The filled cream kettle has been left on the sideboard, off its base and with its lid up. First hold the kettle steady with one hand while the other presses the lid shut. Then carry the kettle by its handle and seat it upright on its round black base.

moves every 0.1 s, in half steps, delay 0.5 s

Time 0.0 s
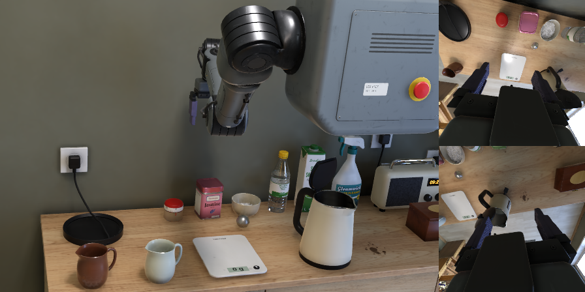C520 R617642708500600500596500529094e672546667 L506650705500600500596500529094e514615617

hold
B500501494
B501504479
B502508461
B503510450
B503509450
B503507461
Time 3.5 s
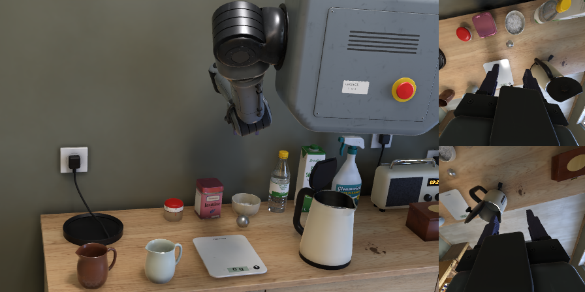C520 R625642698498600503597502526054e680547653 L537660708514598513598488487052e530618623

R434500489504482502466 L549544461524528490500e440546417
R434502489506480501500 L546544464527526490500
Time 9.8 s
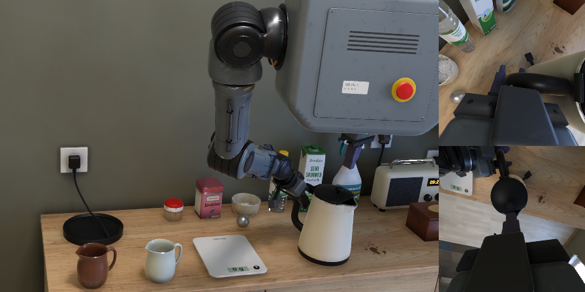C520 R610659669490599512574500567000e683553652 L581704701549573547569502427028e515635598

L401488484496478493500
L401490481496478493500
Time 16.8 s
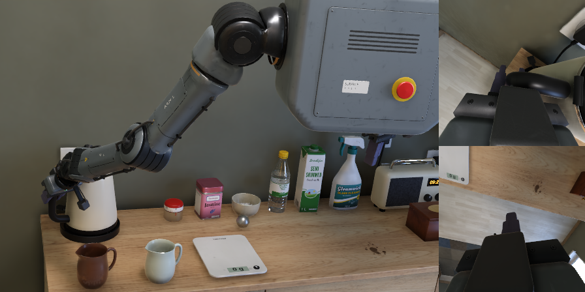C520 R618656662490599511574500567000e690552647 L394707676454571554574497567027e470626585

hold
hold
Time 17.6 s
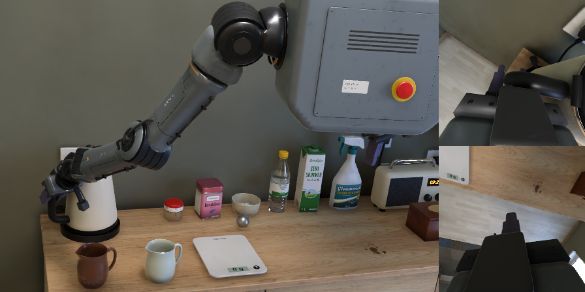C520 R618656662490599511574500567000e690552646 L394708677452571552574501567047e470626586

L529462468
L538446458
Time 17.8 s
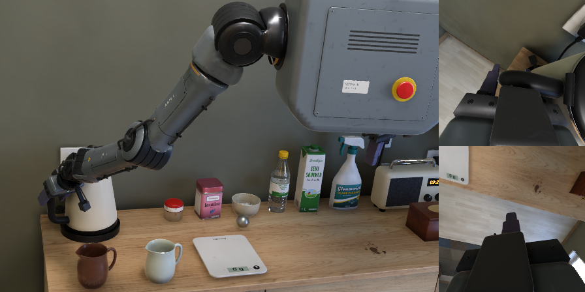C520 R618656662490599511574500567000e690552646 L394708677452571551574502567052e470626586

L542436453
L543434452
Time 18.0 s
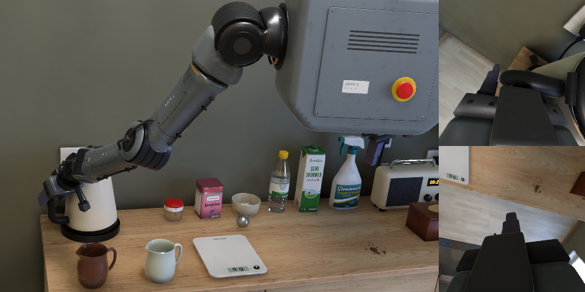C520 R618656662490599511574500567000e690552646 L394708676452571551574502567052e471627585

L539442460
L530456469
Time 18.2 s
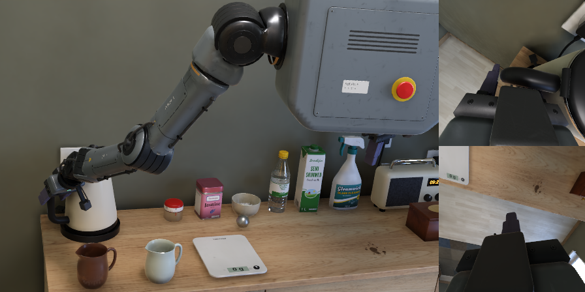C520 R618656662490599511574500567000e690552647 L396705674452571551574503567052e472629577

L519472481
L506488491
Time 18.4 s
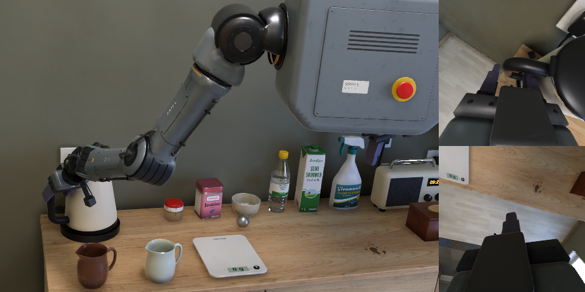C520 R618656662490599511574500567000e690552646 L401699669452571551574503567052e474631566

hold
hold
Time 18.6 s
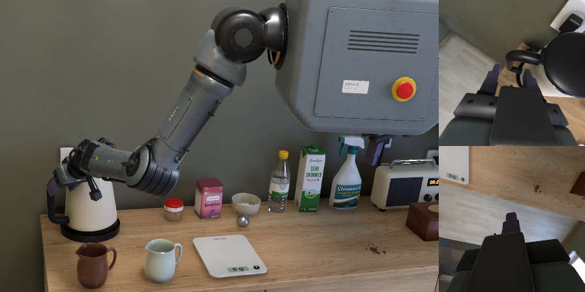C520 R618656662490599511574500567000e690552646 L406691664452571551574503567052e477632558

hold
hold
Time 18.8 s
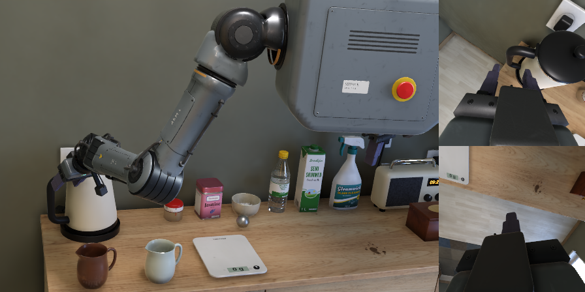C520 R618656662490599511574500567000e690552646 L408687661452571551574503567052e478632554

hold
L501502497
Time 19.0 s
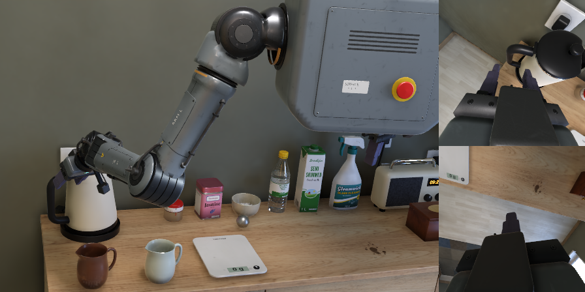C520 R618656662490599511574500567000e690552646 L409686660452571551574503567052e478632554

L502502496
hold
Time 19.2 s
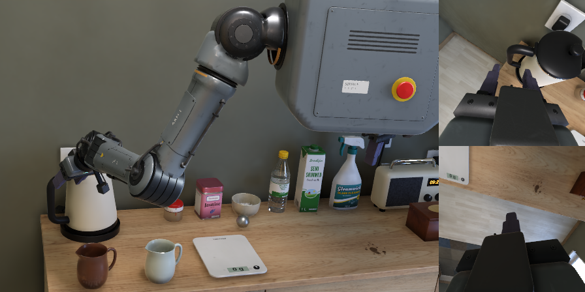C520 R618656662490599511574500567000e690552646 L409686660452571551574503567052e478632554

hold
hold
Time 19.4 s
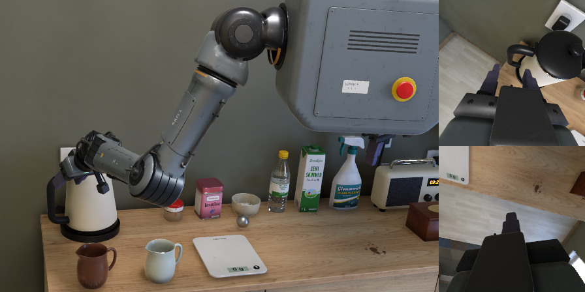C520 R618656662490599511574500567000e690552646 L409686660452571551574503567052e478632554

hold
hold
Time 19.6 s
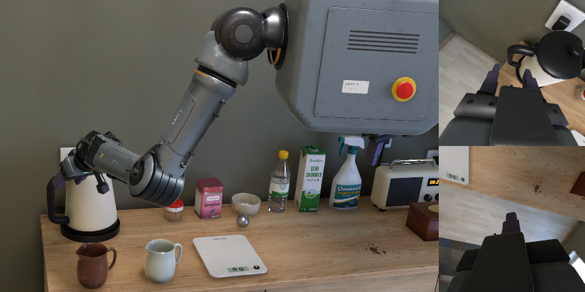C520 R618656662490599511574500567000e690552647 L409687660452571551574503567052e478632554

hold
hold
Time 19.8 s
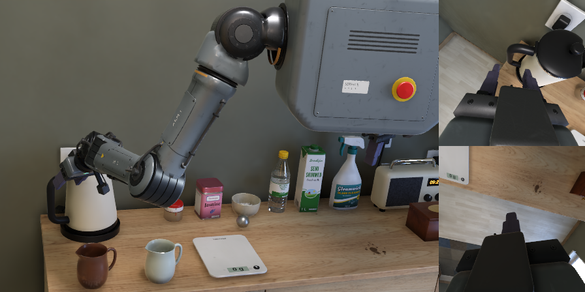C520 R618656662490599511574500567000e690552646 L409687660452571551574503567052e478632553

hold
hold
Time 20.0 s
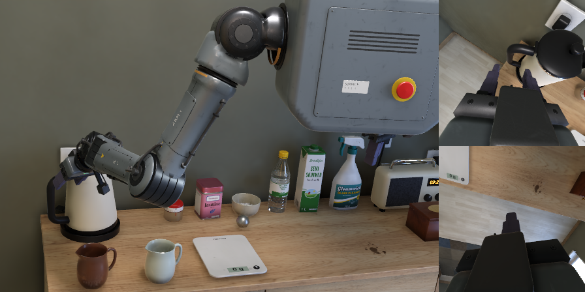C520 R618656662490599511574500567000e690552647 L409687660452571551574503567052e478632553

hold
hold
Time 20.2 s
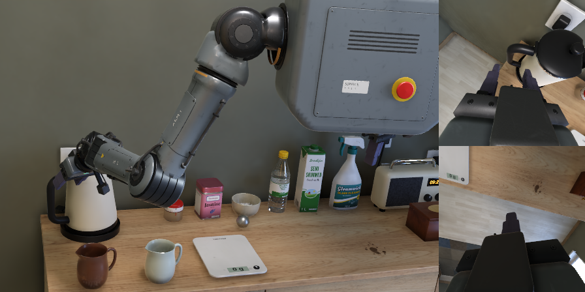C520 R618656662490599511574500567000e690552647 L409687660452571551574503567052e478632553

hold
hold
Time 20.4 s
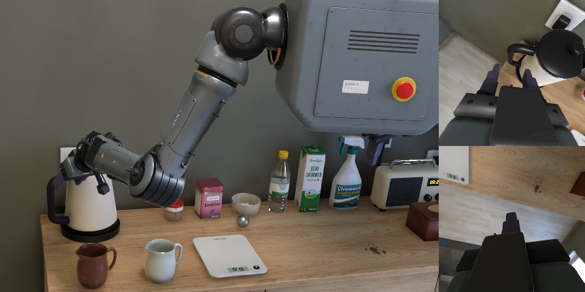C520 R618656662490599511574500567000e690552647 L409687660452571551574503567052e478632553

done
